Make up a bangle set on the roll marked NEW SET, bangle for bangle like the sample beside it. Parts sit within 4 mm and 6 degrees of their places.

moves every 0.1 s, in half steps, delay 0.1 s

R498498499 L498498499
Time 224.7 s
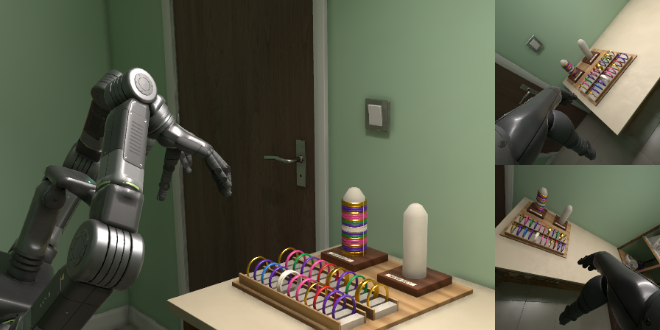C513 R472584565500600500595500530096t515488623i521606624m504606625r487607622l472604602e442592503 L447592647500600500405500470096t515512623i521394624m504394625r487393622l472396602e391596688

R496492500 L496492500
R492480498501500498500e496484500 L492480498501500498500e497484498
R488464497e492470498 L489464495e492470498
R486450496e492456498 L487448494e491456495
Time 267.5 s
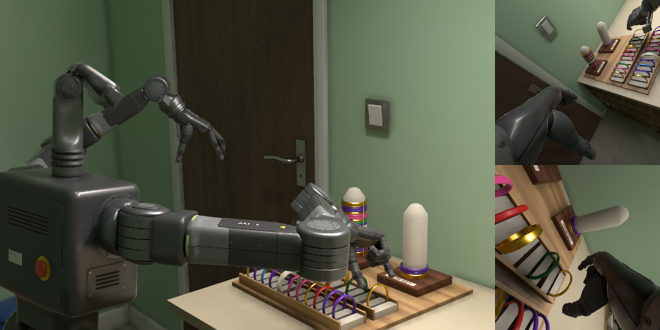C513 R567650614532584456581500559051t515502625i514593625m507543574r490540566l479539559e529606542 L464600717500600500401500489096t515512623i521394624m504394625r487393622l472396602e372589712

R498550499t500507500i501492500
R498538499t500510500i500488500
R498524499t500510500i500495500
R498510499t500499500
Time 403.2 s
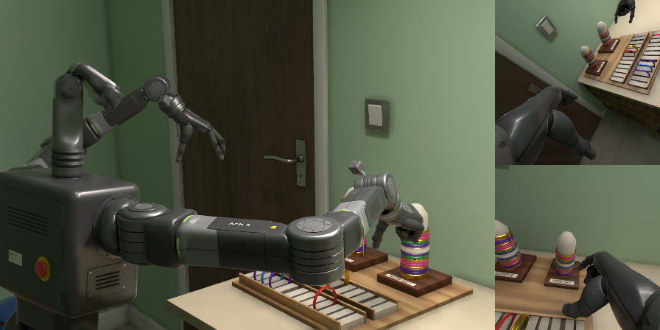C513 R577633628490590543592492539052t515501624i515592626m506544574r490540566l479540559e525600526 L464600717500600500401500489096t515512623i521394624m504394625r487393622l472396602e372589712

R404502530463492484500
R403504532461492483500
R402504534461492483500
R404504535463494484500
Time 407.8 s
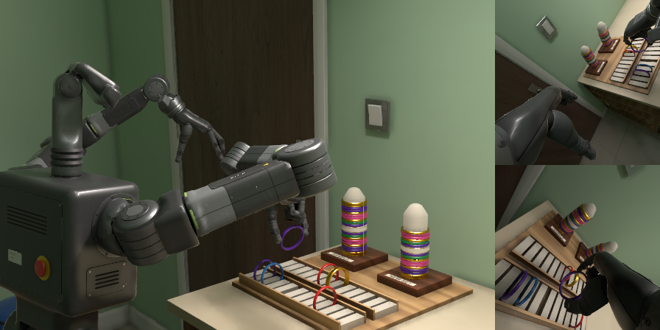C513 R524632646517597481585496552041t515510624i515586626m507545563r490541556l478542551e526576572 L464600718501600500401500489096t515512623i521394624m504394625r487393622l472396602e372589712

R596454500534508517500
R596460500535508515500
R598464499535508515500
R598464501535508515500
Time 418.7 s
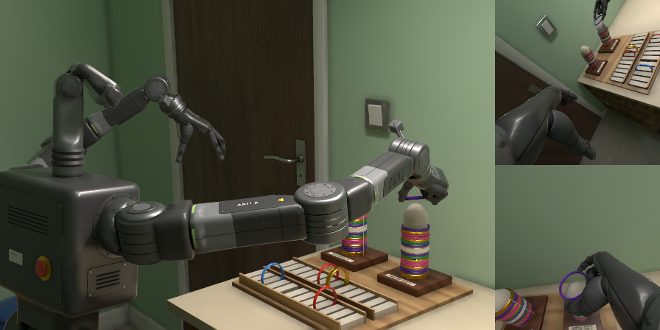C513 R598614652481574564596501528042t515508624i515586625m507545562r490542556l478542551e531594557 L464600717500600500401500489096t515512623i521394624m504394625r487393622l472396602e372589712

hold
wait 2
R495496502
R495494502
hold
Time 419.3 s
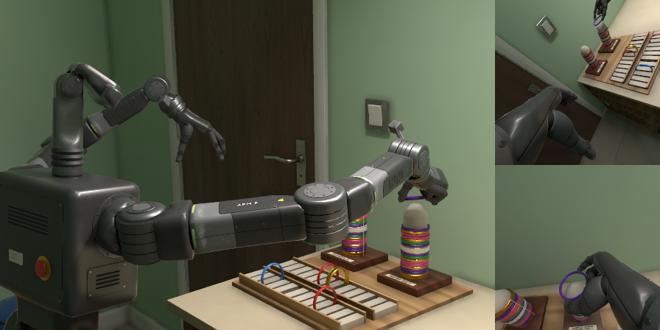C513 R598614652481574564596500527042t515508624i515586625m507545562r490542556l478542551e531594557 L464600717500600500401500489096t515512623i521394624m504394625r487393622l472396602e372589712

R496496500
hold
hold
R496512498501500498500
R497528497503498497500t499512499i502489500r500501500
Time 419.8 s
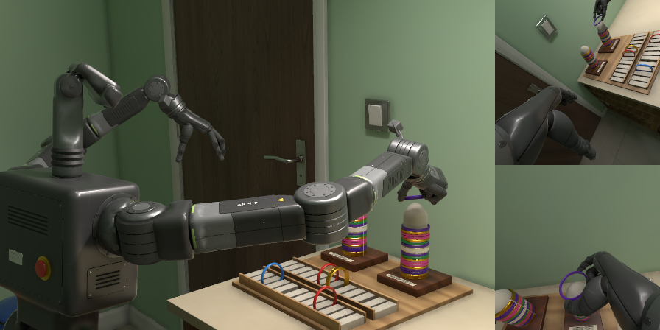C513 R598614652482574564596500527042t515508624i515586625m507545562r490542556l478542551e531593557 L464600717500600500401500489096t515512623i521394624m504394625r487393622l472396602e372589712

R497538497505498498500
R498534495507500499500
R498526495516500503500
R500520491527500507500
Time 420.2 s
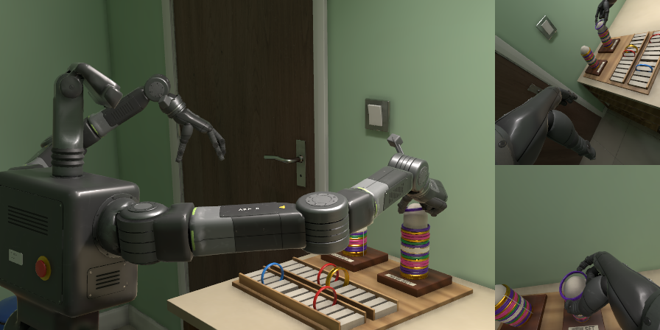C513 R598622652482572567596498528042t513509624i516586625m507545562r490543556l478542551e531597554 L464600717500600500401500489096t515512623i521394624m504394625r487393622l472396602e372589712

R500520491533500510500t502512500
R499524493531500509500
R498526495520500504500
R496528498t501509500i500491500
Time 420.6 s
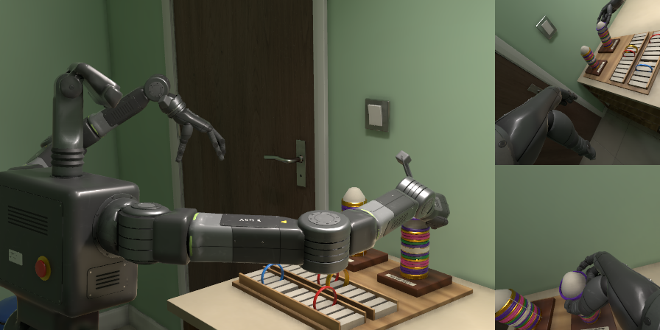C513 R598626651478555580596498528042t514509624i516586625m507545562r490543556l478542551e531605549 L464600717500600500401500489096t515512623i521394624m504394625r487393622l472396602e372589712

R497520501t500503500i500497500
R497514501t499500500i500501500
Rt499499500i500501500
R496500500t500498500i500502500
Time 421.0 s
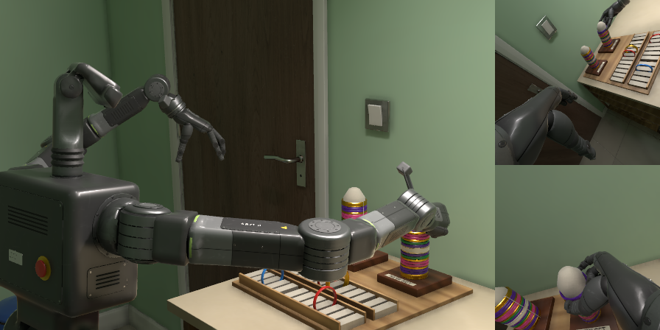C513 R598631651478554581596498528044t514508624i516588625m507545562r490543556l478542551e530608549 L464600718500600500401500489096t515512623i521394624m504394625r487393622l472396602e372589712

Rt500497500i500502500
Rt500494500i500505500m500500502r500499501l500499501
Rt501495500i500503500m500499506r500500503l500500503
Rr500498506l501498505
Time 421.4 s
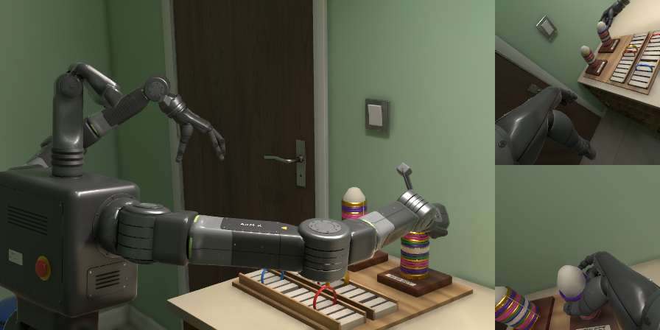C513 R598631651478554581596498528050t514503624i516592625m507544564r490542557l478541552e530608549 L464600717500600500401500489096t515512623i521394624m504394625r487393622l472396602e372589712

R500492489498500499500i499500500m500500506r500499503l501499503
R506484472493500497500m500500506r500497504l501498504
R508476456483498493500r500498503
R504472450474496489500m500500503r500499503
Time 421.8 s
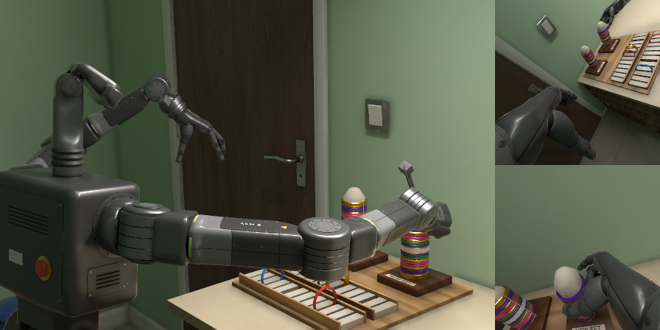C513 R599630647479557579596498528052t515501624i515592625m507544572r490540562l479539557e530608547 L464600718500600500401500489096t515512623i521394624m504394625r487393622l472396602e372589712

R494474447467494486500r500500502l500500502e496464474
R481482448464492482500e495462467
R466490453464492482500r500501502
R456496461465494485500
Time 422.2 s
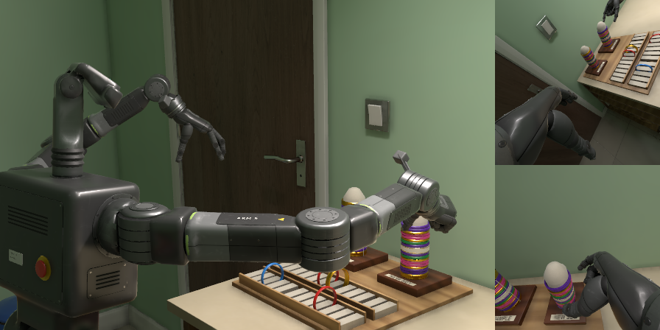C513 R598627636483575564594494533052t515501624i515592625m507544574r490540565l478539559e530601541 L464600717500600500401500489096t515512623i521394624m504394625r487393622l472396602e372589712

R447502471465494485500
R442504479463494484500
R438506488463492484500
R435508500465492485500
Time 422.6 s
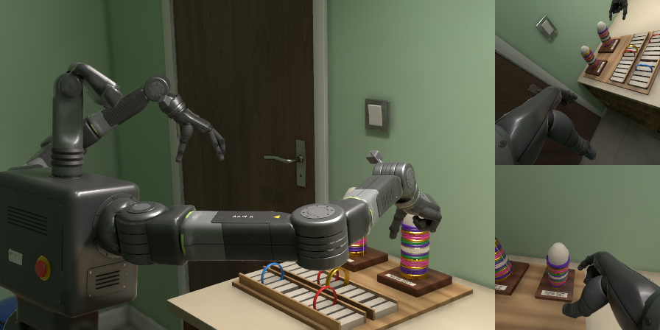C513 R588628629490590543592492538052t515501624i515592625m507544574r490540566l478539560e528597534 L464600717500600500401500489096t515512623i521394624m504394625r487393622l472396602e372589712

R433510508465492485500
R433510514465494485500
R433510519463494484500
R435512524463494484500
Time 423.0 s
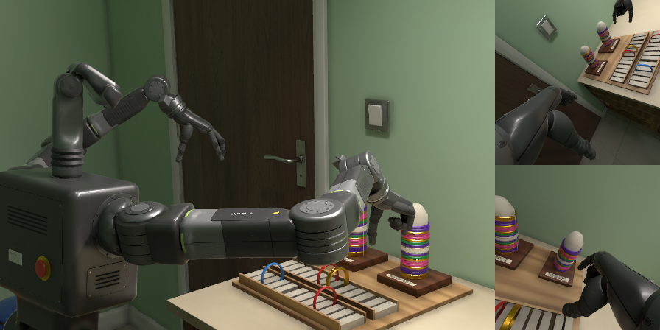C513 R576631630500598519589492544052t515501624i515592625m507544574r490540566l478539560e528595534 L464600717500600500401500489096t515512623i521394624m504394625r487393622l472396602e372589712

R435512529465492485500
R437514529465492485500
R437516529463494484500e509480565
R440516528466494483500e506474572
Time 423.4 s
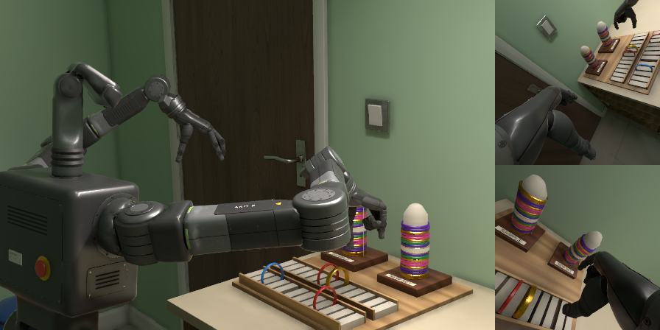C513 R563634634511599495586493551052t515501624i515592625m507544574r490540566l478539560e529592544 L464600718500600500401500489096t515512623i521394624m504394625r487393622l472396602e372589712

R440522528466494483500e503480578
R441530526463494484500
R448540523463494484500
R459546519465494485500
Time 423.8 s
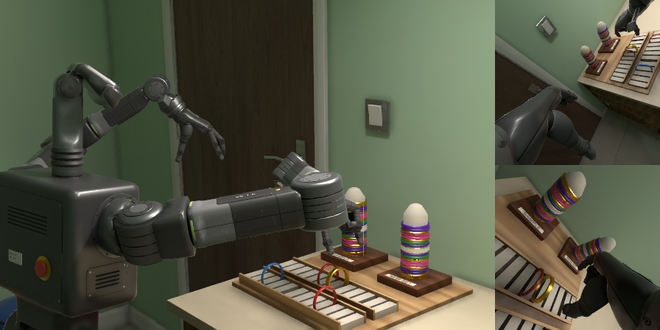C513 R552640639523593471583496555052t515501624i515592625m507544574r490540566l478539560e530589558 L464600718500600500401500489096t515512623i521394624m504394625r487393622l472396602e372589712

R470548513471494487500
R484542506482496492500
R493528501491498496500
R498514499
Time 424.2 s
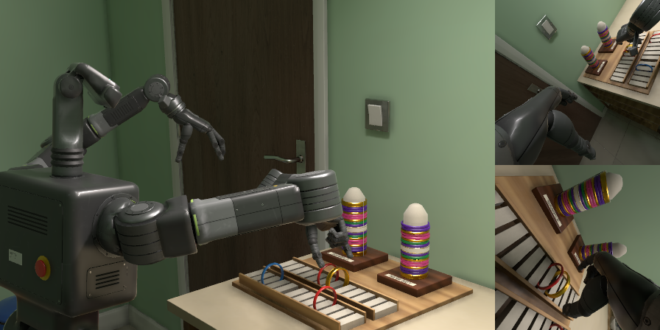C513 R548649641532584456581500559052t515501624i515592625m507544574r490540566l478539560e529590571 L464600718500600500401500489096t515512623i521394624m504394625r487393622l472396602e372589712

hold
hold
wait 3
R502498496
hold
